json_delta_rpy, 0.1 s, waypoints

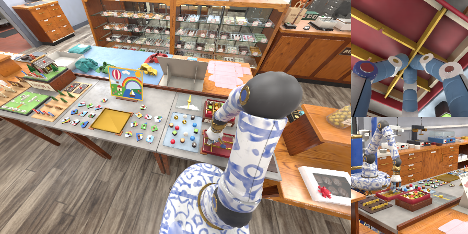R 389 20 19, 0 -8 -100, 1 100 -8, 1, tips 0 -10 147, 6 5 146, -6 5 146. Base. Camera 12 168 714, 59 14 -80, 23 -97 0

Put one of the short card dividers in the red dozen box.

{"arm": {"position": {"x": 0.3, "y": 0.1, "z": 3.4}, "grip": 0.04, "thumb": {"thumb_x": 0.0, "thumb_y": -2.6, "thumb_z": -0.8}, "index": {"index_x": 1.0, "index_y": 1.0, "index_z": 0.0}, "middle": {"middle_x": -2.3, "middle_y": 1.4, "middle_z": -0.8}}, "base": {"forward": 0.2, "left": -0.1, "turn_left": 0.0}}
